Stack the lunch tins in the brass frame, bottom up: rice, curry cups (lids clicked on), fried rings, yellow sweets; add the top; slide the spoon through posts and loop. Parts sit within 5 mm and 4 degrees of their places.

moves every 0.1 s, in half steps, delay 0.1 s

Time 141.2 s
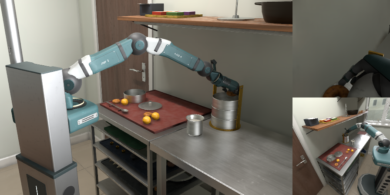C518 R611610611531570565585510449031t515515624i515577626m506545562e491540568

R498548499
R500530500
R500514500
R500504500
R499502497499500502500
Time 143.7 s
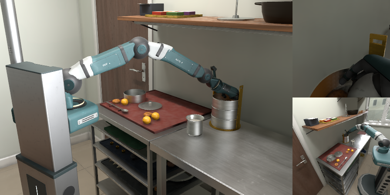C518 R611614611530570565585511449036t515511624i516582626m506544574e491540568

R500462500
R500478500i499500500
hold
R499500502
hold
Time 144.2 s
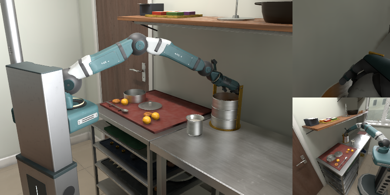C518 R611607611530570565585511449037t515511624i515582626m506544574e490537567

hold
hold
R477494493496496499500t500496500i500504500
R454490487490492499500
R431482486485488499500
R416482487483486501500
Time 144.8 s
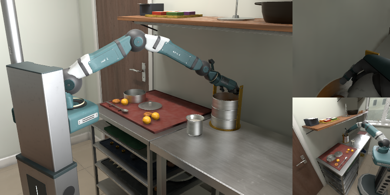C518 R604606609528573563587508452041t515508624i515585626m506544574e484528566

R403486494483482501500
R394488501480480502500
R393492511480478502500
R393496520481476500500
R394500528481474500500
